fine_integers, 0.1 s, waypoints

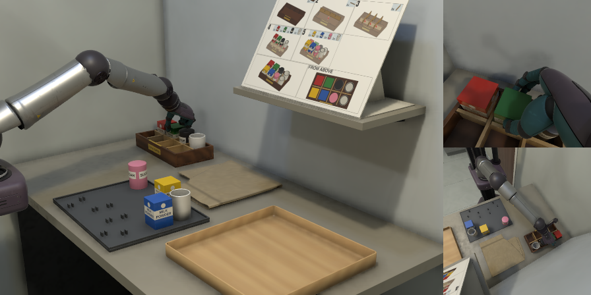R 800 236 78, 2 47 -88, 100 -5 0, 49, tips 15 15 125, 24 79 125, 6 79 125, -10 42 56, -22 42 51. Base. Camera -342 -1607 717, 56 77 -32, 81 -59 -2
79997,23555,7831,-19980,-19062,-4900,4899,1531,1507,12472,2379,7893,12509,618,7920,12528,-998,4241,5578,-2183,4185,5075,0,0,0

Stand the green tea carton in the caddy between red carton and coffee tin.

79991,23551,7711,-20052,-19019,-4943,3498,1539,1759,12473,2329,7696,12509,619,7770,12528,-954,4126,5674,-2067,4005,5216,-38,-64,-1
